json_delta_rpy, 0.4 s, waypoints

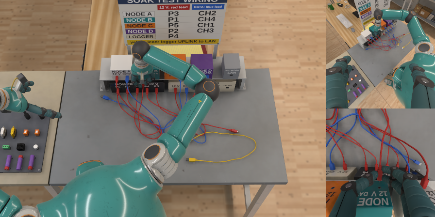R 465 -367 1011, 4 3 -100, 38 92 4, 6, tips 0 -13 145, 12 10 146, -12 9 146. L 295 29 1414, 19 -60 -78, -95 -30 0, 126, tips 0 75 145, 12 -74 147, -12 -74 147. Base. Camera -440 -32 2433, 45 -22 -86, -46 -89 -2

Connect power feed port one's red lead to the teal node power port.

{"right": {"position": {"x": 10.0, "y": -4.8, "z": -1.3}, "rotation": {"roll": 0.2, "pitch": -0.5, "yaw": 0.0}, "grip": 0.00, "thumb": {"thumb_x": 0.0, "thumb_y": 23.9, "thumb_z": -12.8}, "index": {"index_x": 0.0, "index_y": -18.9, "index_z": -8.9}, "middle": {"middle_x": 0.0, "middle_y": -19.8, "middle_z": -9.9}}, "left": {"position": {"x": 0.4, "y": -0.1, "z": -0.4}}}
